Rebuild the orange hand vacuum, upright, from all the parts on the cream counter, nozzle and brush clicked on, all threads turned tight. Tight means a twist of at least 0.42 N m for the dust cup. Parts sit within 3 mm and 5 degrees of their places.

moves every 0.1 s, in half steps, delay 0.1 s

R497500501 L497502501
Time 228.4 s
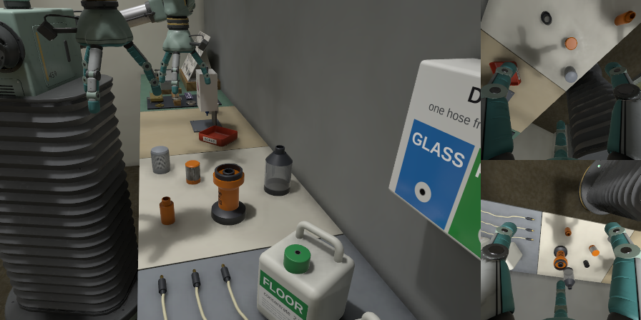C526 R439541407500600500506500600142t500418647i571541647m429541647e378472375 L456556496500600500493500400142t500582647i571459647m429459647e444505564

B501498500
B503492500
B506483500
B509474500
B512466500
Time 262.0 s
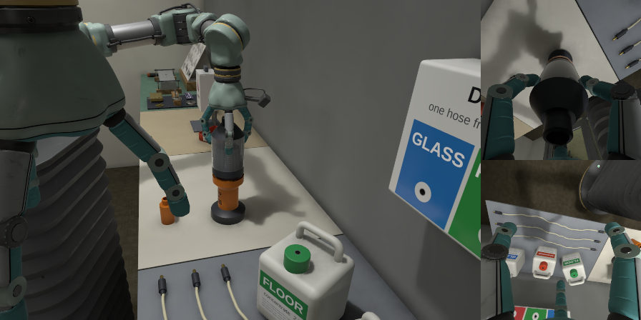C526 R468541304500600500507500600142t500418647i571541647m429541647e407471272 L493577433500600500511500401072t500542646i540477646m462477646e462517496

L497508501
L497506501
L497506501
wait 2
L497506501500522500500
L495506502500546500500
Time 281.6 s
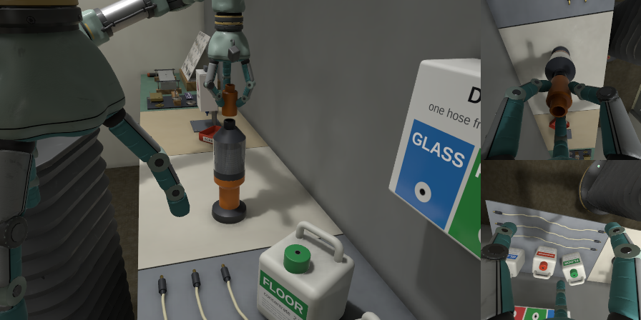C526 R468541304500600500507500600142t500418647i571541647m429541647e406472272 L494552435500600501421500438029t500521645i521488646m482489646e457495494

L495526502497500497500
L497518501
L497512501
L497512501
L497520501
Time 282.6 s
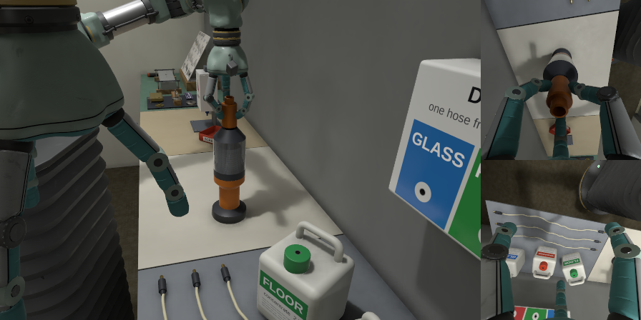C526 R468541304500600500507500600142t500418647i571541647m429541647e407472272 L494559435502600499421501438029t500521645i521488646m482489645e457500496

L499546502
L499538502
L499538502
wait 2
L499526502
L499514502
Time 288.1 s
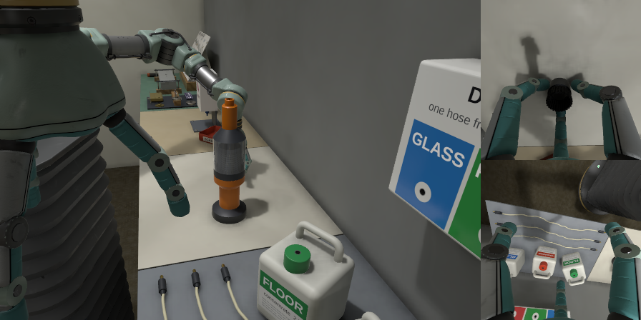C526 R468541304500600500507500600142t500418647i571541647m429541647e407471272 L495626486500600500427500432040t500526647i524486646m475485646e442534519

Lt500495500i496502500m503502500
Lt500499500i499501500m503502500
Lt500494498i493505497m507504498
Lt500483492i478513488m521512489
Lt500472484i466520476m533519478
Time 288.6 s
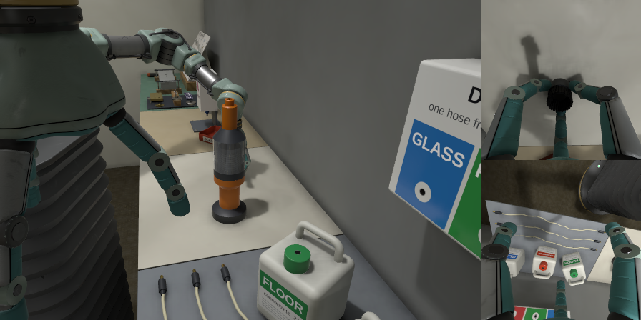C526 R468541304500600500507500600142t500418647i571541647m429541647e407471272 L495626486500600500427500432034t500523647i522487646m477487646e442534519

L498498499t500470482i464521473m536520474
L498486499
L499466497i466522474
L500430491
L499396482
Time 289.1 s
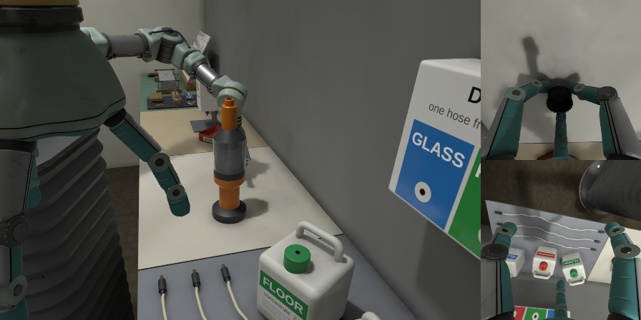C526 R468541304500600500507500600142t500418647i571541647m429541647e407471272 L495622486500600500427500432030t500521645i520487645m478488646e441533519

L499376467
L498372455
L498374445
L498376440
L497378437
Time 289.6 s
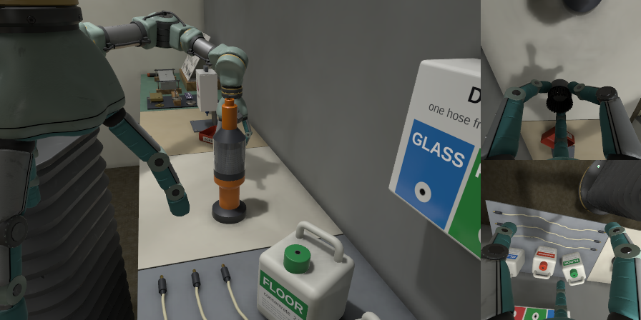C526 R468541304500600500507500600142t500418647i571541647m429541647e407471272 L495596478500600500427501432030t500521645i520487645m478488646e440522520

L498380436
L498380436
L496378435
L498378436
L498378436
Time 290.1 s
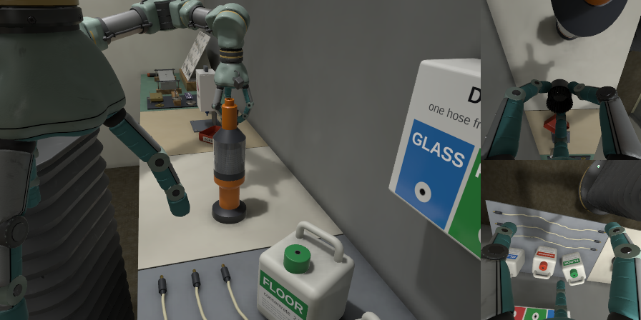C526 R468541304500600500507500600142t500418647i571541647m429541647e407471272 L494570464500600501427501432030t500521645i520487645m478488646e444509515

L498380434
L497382431e518422444
L497390422
L496402415
L495438406
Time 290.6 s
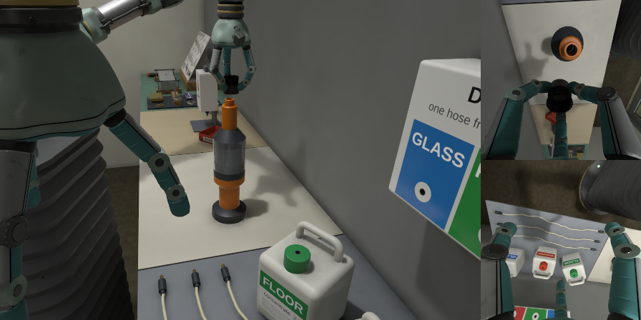C526 R468541304500600500507500600142t500418647i571541647m429541647e407471272 L494544449500600501427500432030t500521645i520487645m478488646e448494504

L496478409
L497512433t500472484i467523475m536519474
L499526462
L499522488498500499500
hold
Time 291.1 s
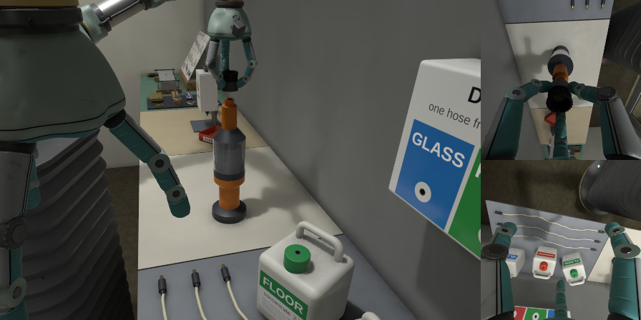C526 R468541304500600500507500600142t500418647i571541647m429541647e407471272 L494541434500600501427500432030t500521645i520488646m479487645e455488492

hold
hold
hold
L497514501
L497526503
L497528503
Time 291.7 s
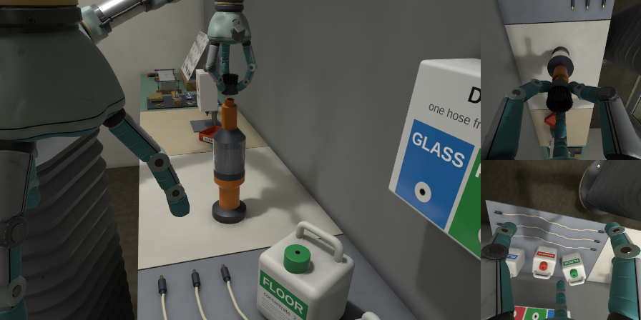C526 R468541304500600500507500600142t500418647i571541647m429541647e406471272 L494543434500600500427500432030t500521645i521488646m479487645e455490493

L497520501
L497514501
L497512501
L497518501
L497524501
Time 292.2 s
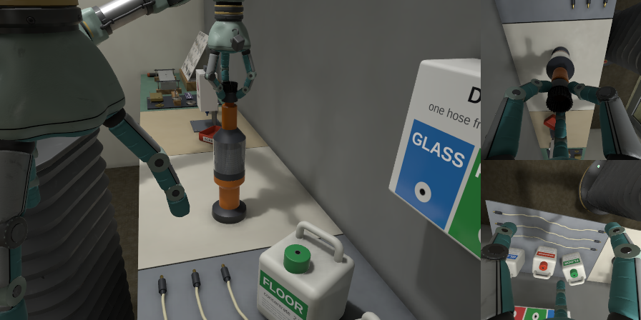C526 R468541304500600500507500600142t500418647i571541647m429541647e407471272 L494547434500600500427500432030t500521645i521488646m479487645e456492493

L497528501
L497528501
L497532501
L497540501
L499540502t500472483i465521474m534520476
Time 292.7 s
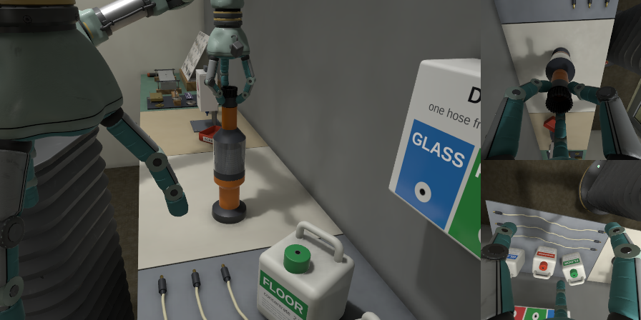C526 R468541304500600500507500600142t500418647i571541647m429541647e407471272 L494550434501600500427501432030t500520645i521488645m479487644e456494494

L499540502
hold
L498540504
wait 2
L500526504
L500514504
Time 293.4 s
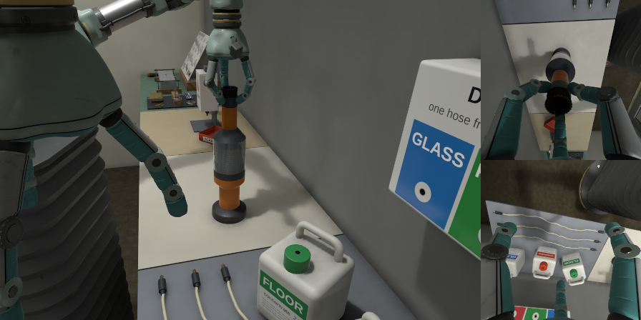C526 R468541304500600500507500600142t500418647i571541647m429541647e407472272 L493550434502600500427501432030t500520644i520487645m479486644e457495494

L500506504
L498500504
L499498502
L497496501
L497496501
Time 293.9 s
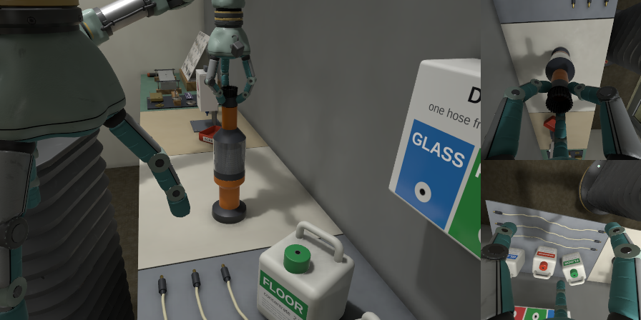C526 R468541304500600500507500600142t500418647i571541647m429541647e407472272 L494550434500600500427500432030t500520645i520487645m479487644e456494494

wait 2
L497500501t500485493i480512490m519511491
L497504501t500501500i499500500m501500500
Lt500501500i501500500m499499500
Lt500502500i502499500m498499500
L497502501t500503500i502499500m498498500
L497498501t500507500i505497500m495497500
L497484501t500508501i506497501m495497501
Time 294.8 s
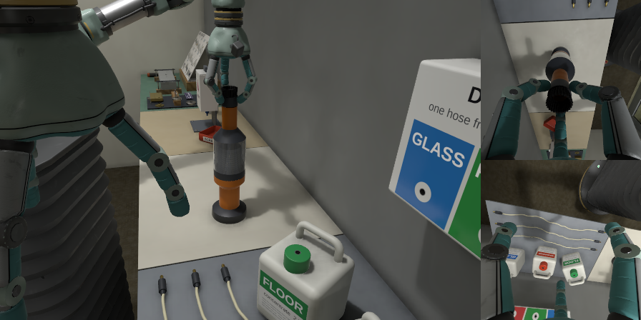C526 R468541304500600500507500600142t500418647i571541647m429541647e406471272 L494549434500600500427500432037t500524645i523486646m476486645e456494494

L495468502i504498501m497499501
L480440511t500504501m498500501
L459422524
L430426541
L409450554
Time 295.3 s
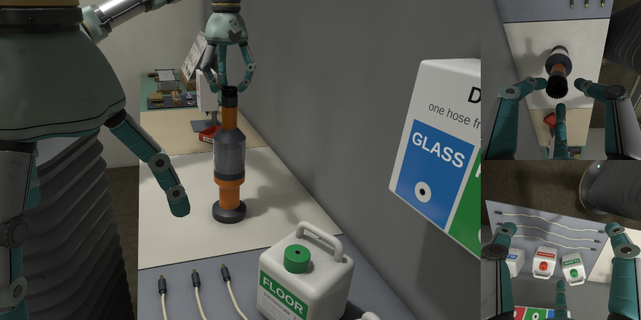C526 R468541304500600500507500600142t500418647i571541647m429541647e407471272 L491541436500600500427500432050t500533646i529483647m472483646e453489495

L403476558
L410492555
L431500542
L453502527
L475502513
